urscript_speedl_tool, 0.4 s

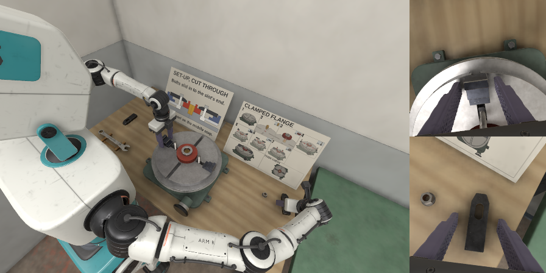R 427 842 308, 7 91 41, 99 0 -17, 68. L -153 736 575, -1 100 1, 54 0 84, 58. Base. Camera 862, 4 77 64, 100 -6 0

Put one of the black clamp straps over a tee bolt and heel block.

speedl(in_tool([-0.002, 0.000, 0.002, 0.00, 0.00, 0.00]), a=5) # right
rq_move(245) # right
speedl(in_tool([0.017, 0.002, -0.150, 0.00, 0.00, 0.07]), a=5) # left
rq_move(140) # left
set_base([0.000, 0.000, 0.000])
